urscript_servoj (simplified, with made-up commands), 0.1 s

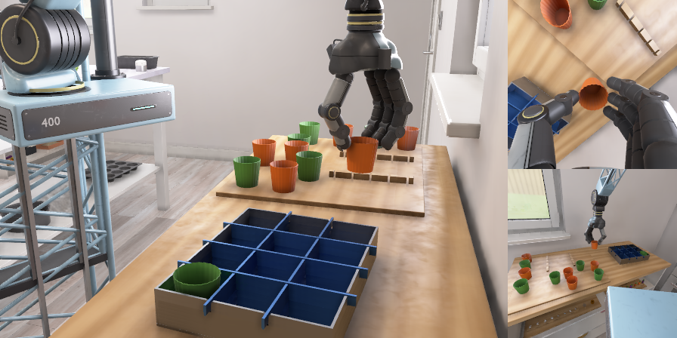R joints -24 29 3 107 -1 44 -39, 627 292 148, 1 3 -100, 39 92 3, 49, tips 0 -35 176, 30 33 178, 0 37 178, -30 33 178. Torso joints 544. Camera 1111 -466 356, -67 68 -29, 71 70 0
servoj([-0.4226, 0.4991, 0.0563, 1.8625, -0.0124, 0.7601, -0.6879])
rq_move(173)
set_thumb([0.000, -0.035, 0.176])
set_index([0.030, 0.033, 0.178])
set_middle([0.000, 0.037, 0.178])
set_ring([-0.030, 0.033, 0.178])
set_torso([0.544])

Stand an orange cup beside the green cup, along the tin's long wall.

servoj([-0.3387, 0.4739, 0.0549, 1.9156, -0.0108, 0.7372, -0.7730])
rq_move(197)
set_thumb([0.000, -0.032, 0.175])
set_middle([0.000, 0.033, 0.178])
